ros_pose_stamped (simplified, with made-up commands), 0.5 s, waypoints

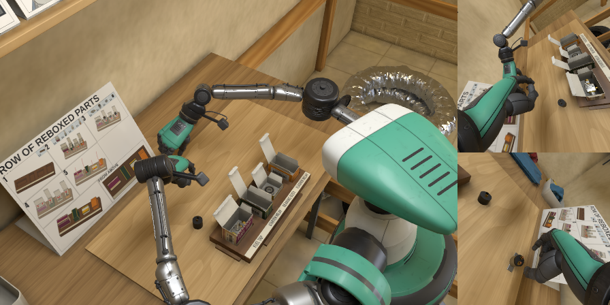R 670 -7 951, 21 3 -98, 10 99 5, 26, tips 15 18 124, 15 75 125, 6 44 74, -10 40 66, -21 39 60. L 518 144 1062, 2 0 -100, -34 94 0, 0, tips 33 -78 94, 29 -110 121, 6 -40 64, -10 -37 59, -22 -38 54. Base. Camera 1 706 2009, 37 -57 -73, -83 -55 0
right_pose: {position: {x: 0.6699, y: -0.0067, z: 0.9509}, orientation: {x: 0.053, y: 0.993, z: 0.021, w: 0.105}}
right_gripper: {position: 0.0259}
right_thumb: {thumb_x: 0.0149, thumb_y: 0.0183, thumb_z: 0.1243}
right_index: {index_x: 0.0153, index_y: 0.0749, index_z: 0.1252}
right_middle: {middle_x: 0.0059, middle_y: 0.0435, middle_z: 0.0744}
right_ring: {ring_x: -0.0095, ring_y: 0.0404, ring_z: 0.0659}
right_little: {little_x: -0.0210, little_y: 0.0394, little_z: 0.0595}
left_pose: {position: {x: 0.5180, y: 0.1444, z: 1.0616}, orientation: {x: -0.175, y: 0.985, z: -0.001, w: 0.008}}
left_gripper: {position: 0.0000}
left_thumb: {thumb_x: 0.0327, thumb_y: -0.0778, thumb_z: 0.0944}
left_index: {index_x: 0.0288, index_y: -0.1101, index_z: 0.1213}
left_middle: {middle_x: 0.0055, middle_y: -0.0403, middle_z: 0.0641}
left_ring: {ring_x: -0.0100, ring_y: -0.0374, ring_z: 0.0586}
left_little: {little_x: -0.0220, little_y: -0.0375, little_z: 0.0543}
base: {forward: 0.0000, left: 0.0000, turn_left: 0.000}

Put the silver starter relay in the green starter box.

right_pose: {position: {x: 0.6696, y: -0.0069, z: 0.9511}, orientation: {x: 0.053, y: 0.993, z: 0.021, w: 0.105}}
right_gripper: {position: 0.0263}
right_thumb: {thumb_x: 0.0156, thumb_y: 0.0180, thumb_z: 0.1243}
right_index: {index_x: 0.0154, index_y: 0.0754, index_z: 0.1252}
right_middle: {middle_x: 0.0058, middle_y: 0.0435, middle_z: 0.0744}
right_little: {little_x: -0.0208, little_y: 0.0395, little_z: 0.0597}
left_pose: {position: {x: 0.5306, y: 0.1565, z: 1.0519}, orientation: {x: -0.169, y: 0.986, z: -0.001, w: 0.008}}
left_thumb: {thumb_x: 0.0336, thumb_y: -0.0784, thumb_z: 0.0944}
left_index: {index_x: 0.0283, index_y: -0.1098, index_z: 0.1218}
left_middle: {middle_x: 0.0055, middle_y: -0.0396, middle_z: 0.0639}
left_ring: {ring_x: -0.0100, ring_y: -0.0375, ring_z: 0.0584}
left_little: {little_x: -0.0217, little_y: -0.0380, little_z: 0.0545}
base: {forward: 0.0002, left: 0.0001, turn_left: 0.000}
